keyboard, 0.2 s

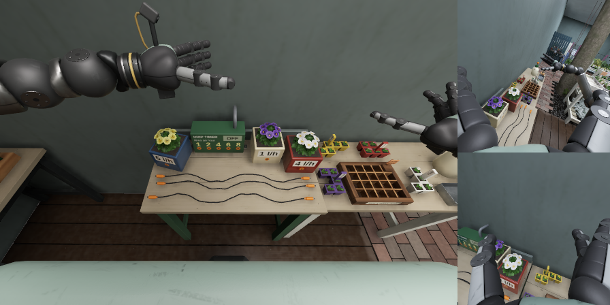R 460 305 373, -29 7 95, 93 -21 30, 126, tips 0 -76 145, 23 102 130, 0 74 147, -23 102 130. L -14 187 350, 96 7 26, 27 -23 -93, 126, tips 0 103 125, 23 -102 129, 0 -102 129, -23 -102 129. Base. Head 0 54. Camera 1609, 0 81 59, 100 0 0

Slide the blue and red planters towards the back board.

R> a7 f4 w2 q1 l2 x3 thumb 0 5 0 middle 0 -5 0 L> a2 f7 w5 k4 q1 thumb 0 -7 6 index 0 7 4 middle 0 7 4 ring 0 7 4
